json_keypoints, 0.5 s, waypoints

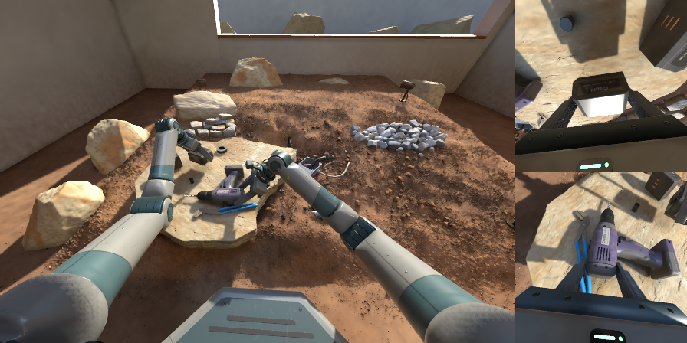R 617 112 235, 5 62 -78, 100 1 7, 67. L 853 338 267, 46 -20 -87, 41 91 0, 106. Camera 138 5 817, 74 4 -67, 5 -100 0
{"right": {"points": [611.7, 38.2, 329.1, 573.8, 112.0, 232.1, 660.7, 112.7, 237.8]}, "left": {"points": [798.5, 362.4, 371.2, 879.1, 395.4, 267.5, 827.5, 280.9, 267.0]}}

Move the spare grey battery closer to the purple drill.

{"right": {"points": [610.9, 37.9, 329.9, 578.2, 111.7, 233.1, 655.2, 113.0, 238.8]}, "left": {"points": [689.1, 460.6, 372.0, 772.4, 451.7, 268.4, 683.8, 377.4, 268.2]}}
